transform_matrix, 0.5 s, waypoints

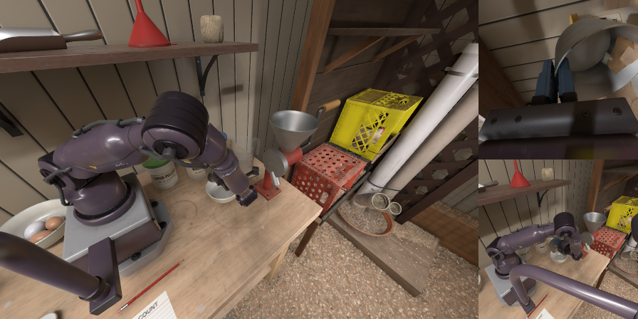R 327 -15 165, 9 100 -4, -1 -4 -100, 7. Camera 122 -412 537, 47 62 -63, 80 -60 0
matrix: 0.996 -0.006 0.088 0.327 -0.088 -0.038 0.995 -0.015 -0.003 -0.999 -0.038 0.165; gripper: 0.007

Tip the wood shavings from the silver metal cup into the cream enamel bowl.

matrix: 0.996 0.022 0.084 0.325 -0.087 0.241 0.967 -0.043 0.001 -0.970 0.242 0.162; gripper: 0.000
